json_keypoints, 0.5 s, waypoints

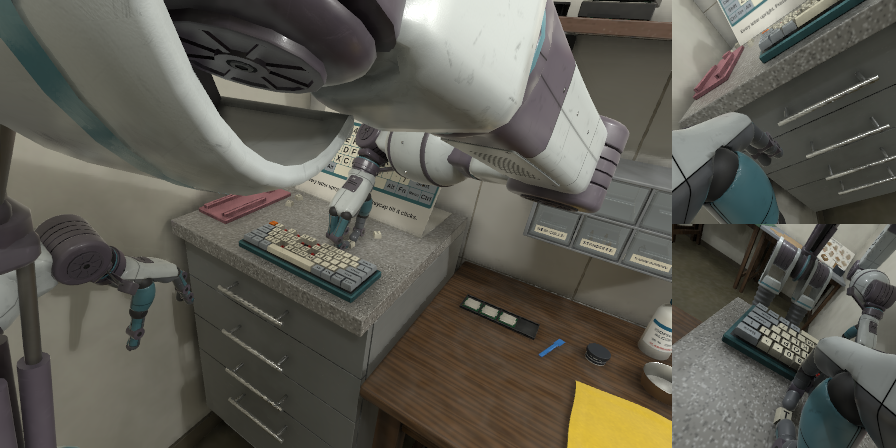R 580 -89 875, 0 0 -100, -95 32 0, 3, tips 24 41 133, 27 73 136, 9 55 90. L 292 200 782, 2 2 -100, -100 1 -2, 119, tips 22 14 152, 30 -130 154, 6 -130 154. Base. Camera -162 -305 1332, 84 28 -47, 35 -93 7
{"right": {"points": [580.2, -88.9, 994.6, 590.5, -92.4, 874.5, 568.8, -85.1, 874.6], "thumb": [23.8, 40.7, 133.2], "index": [26.7, 73.4, 135.8], "middle": [8.5, 54.6, 89.9]}, "left": {"points": [290.1, 197.4, 902.1, 222.7, 200.8, 780.9, 361.7, 198.7, 783.3], "thumb": [21.5, 13.8, 151.9], "index": [29.9, -129.6, 153.6], "middle": [5.8, -130.1, 154.5]}, "base": [0.0, 0.0, 0.000]}

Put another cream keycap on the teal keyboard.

{"right": {"points": [569.3, -77.7, 1039.1, 576.8, -85.7, 919.2, 561.7, -70.5, 919.1], "thumb": [23.7, 41.7, 133.0], "index": [26.6, 72.3, 135.4], "middle": [8.4, 54.6, 90.6]}, "left": {"points": [290.1, 197.3, 902.3, 222.7, 200.8, 781.1, 361.7, 198.7, 783.6], "thumb": [21.4, 13.5, 151.9]}, "base": [0.1, 0.0, 0.000]}
